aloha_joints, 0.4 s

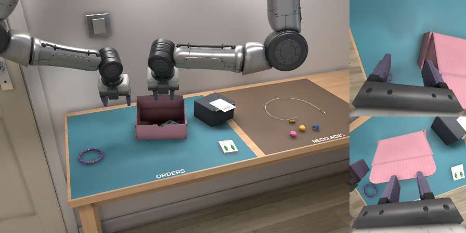R joints -14 14 -77 107 -36 -86 81, 98 20 194, 44 -3 -90, -6 -100 0, 40. L joints -15 40 -61 113 -18 -62 73, 160 181 146, 37 -2 -93, -5 -100 0, 70. Torso joints 764. Base. Camera -804 52 650, 85 -6 -52, -8 -100 -1
[-0.268, 0.699, -1.058, 1.968, -0.309, -1.090, 1.268, 0.74, -0.244, 0.241, -1.348, 1.860, -0.632, -1.501, 1.422, 0.42, 0.764, 0.000, 0.000, 0.000]

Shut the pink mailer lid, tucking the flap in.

[-0.066, 0.629, -1.041, 1.917, 0.187, -1.293, 1.045, 0.74, -0.244, 0.241, -1.347, 1.859, -0.631, -1.501, 1.422, 0.42, 0.764, 0.000, 0.000, 0.000]
